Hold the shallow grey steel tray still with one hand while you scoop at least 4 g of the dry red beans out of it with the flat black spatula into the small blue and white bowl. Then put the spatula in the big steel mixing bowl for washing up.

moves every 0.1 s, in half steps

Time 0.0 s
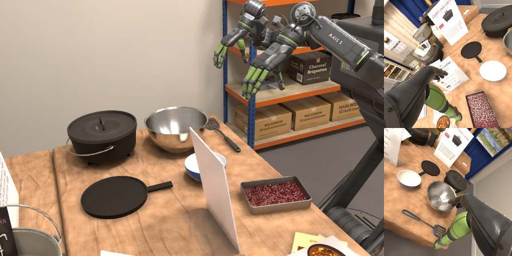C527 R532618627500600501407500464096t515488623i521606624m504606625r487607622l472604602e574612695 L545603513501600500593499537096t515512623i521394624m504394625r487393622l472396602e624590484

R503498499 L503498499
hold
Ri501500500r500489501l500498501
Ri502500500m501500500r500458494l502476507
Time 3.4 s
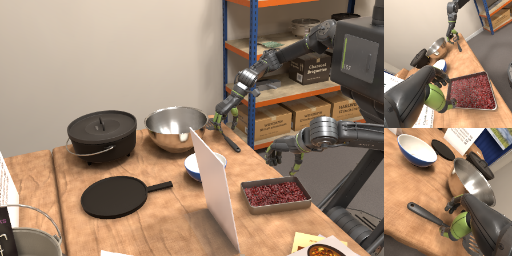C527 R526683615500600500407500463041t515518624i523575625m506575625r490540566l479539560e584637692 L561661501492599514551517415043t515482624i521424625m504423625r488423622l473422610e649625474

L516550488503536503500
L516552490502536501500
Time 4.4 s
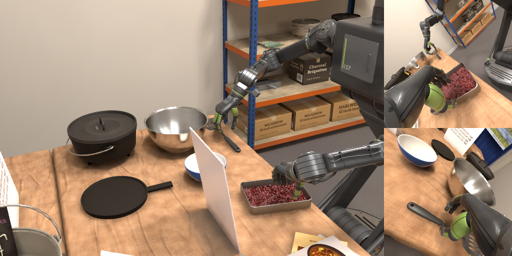C527 R526683615500600500407500463041t515518624i523575625m506575625r490540566l479539560e584637692 L566678497497598521514521403043t515482624i521424625m504423625r488423622l473422610e638629481

L502498501
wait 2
R502496501 L504496501
hold
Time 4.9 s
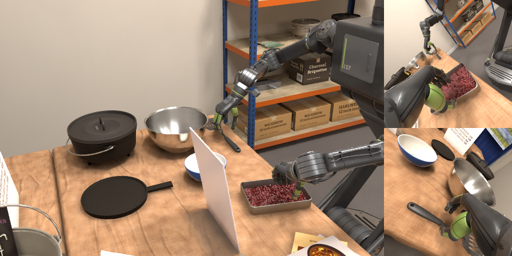C527 R526683615500600500407500463041t515518624i523575625m506575625r490540566l479539560e584637692 L566678497497598521514521403043t515482624i521424625m504423625r488423622l473422610e639629481

hold
hold
R503504499 L503500499
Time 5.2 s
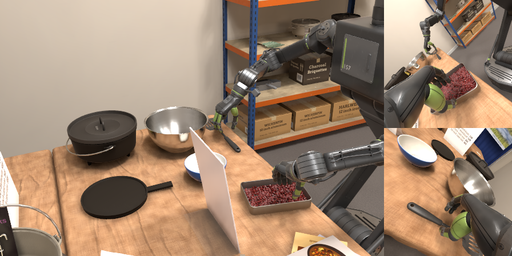C527 R526683615500600500407500463041t515518624i523575625m506575625r490540566l479539560e584637692 L566678497497598521514521403043t515482624i521424625m504423625r488423622l473422610e639629481

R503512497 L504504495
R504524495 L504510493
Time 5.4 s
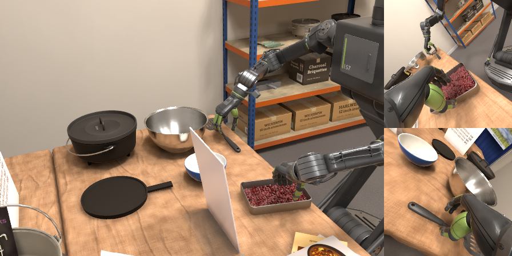C527 R526685614500600500407500463041t515518624i523575625m506575625r490540566l479539560e584638692 L566678497497598521514521403043t515482624i521424625m504423625r488423622l473422610e639630481

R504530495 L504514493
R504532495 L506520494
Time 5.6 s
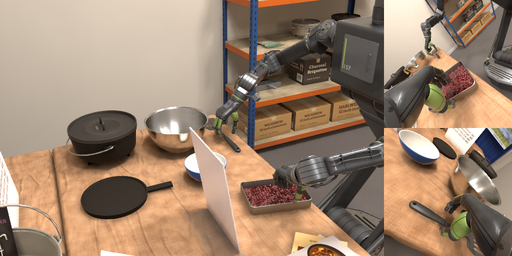C527 R526689613500600500407500463041t515518624i523575625m506575625r490540566l479539560e584640691 L567680496497598521514521403043t515482624i521424625m504423625r488423622l473422610e638630481

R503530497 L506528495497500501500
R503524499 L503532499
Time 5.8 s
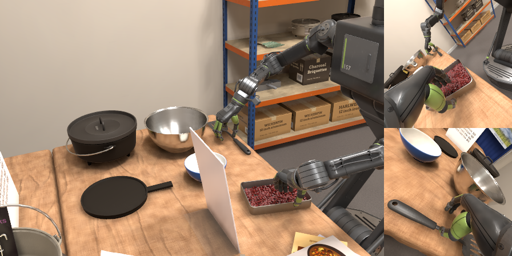C527 R526692613500600500407500463042t515518624i523575625m506575625r490540566l479539560e585641690 L567684495497598520514520403043t515482624i521424625m504423625r488423622l473422610e638631482

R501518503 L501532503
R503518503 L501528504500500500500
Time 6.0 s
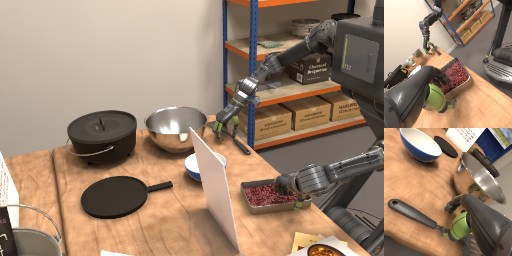C527 R526692613500600500407500463042t515517624i523575625m506575625r490540566l479539560e585641690 L567687495497598520514520403043t515482624i521424625m504423625r488423622l473422610e638632483

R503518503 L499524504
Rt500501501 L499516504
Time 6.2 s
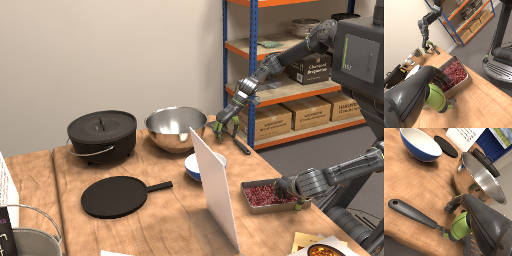C527 R526692613500600500407500463042t515517624i523575625m506575625r490540566l479539560e585642690 L567690496497598520514521403043t515482624i521424625m504423625r488423622l473422610e637633484

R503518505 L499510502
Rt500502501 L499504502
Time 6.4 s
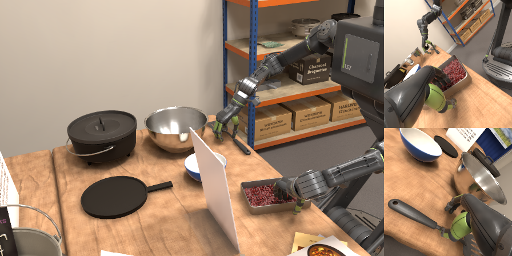C527 R526692613500600500407500463042t515517624i523575625m506575625r490540566l479539560e585642689 L567691496497598520514521403043t515482624i521424625m504423625r488423622l473422610e636634485

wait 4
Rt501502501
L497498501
